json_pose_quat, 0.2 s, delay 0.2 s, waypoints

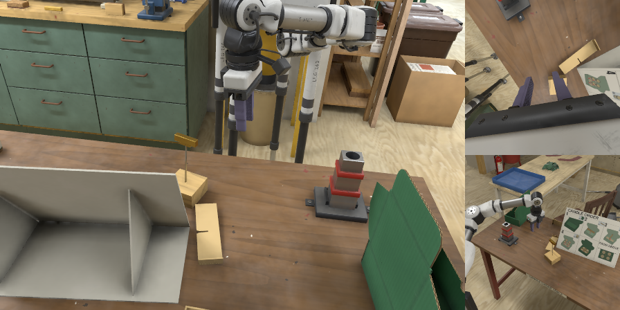R 711 -318 222, 4 8 -100, 82 -57 -1, 39. Base. Camera 1378 -547 609, -79 24 -56, 26 96 5
{"arm": {"position": [0.711, -0.318, 0.222], "rotation": [0.025, -0.886, -0.462, -0.038], "gripper": 0.039}, "base": [0.000, 0.000, 0.000]}

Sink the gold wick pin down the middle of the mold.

{"arm": {"position": [0.674, -0.423, 0.216], "rotation": [0.011, -0.899, -0.437, -0.016]}}
